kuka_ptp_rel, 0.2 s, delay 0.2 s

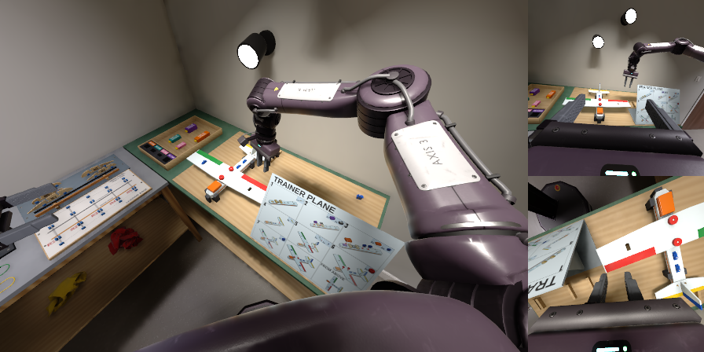R joints 105 16 -120 64 -70 29 -156, 599 -127 242, -4 8 -100, 91 42 0, 30. L joints -33 66 44 93 -60 60 -136, 449 398 402, 48 -88 -7, -87 -48 11, 110. Torso joints 828. Base. Head -14 49. Camera 132 -16 736, 64 -16 -76, -24 -97 0

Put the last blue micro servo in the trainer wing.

R: PTP_REL {A1 -1.07, A2 5.48, A3 -0.48, A4 -0.89, A5 0.98, A6 0.87, A7 -0.35}
L: PTP_REL {A1 0.01, A2 0.06, A3 -0.08, A4 -0.10, A5 0.04, A6 0.07, A7 -0.02}
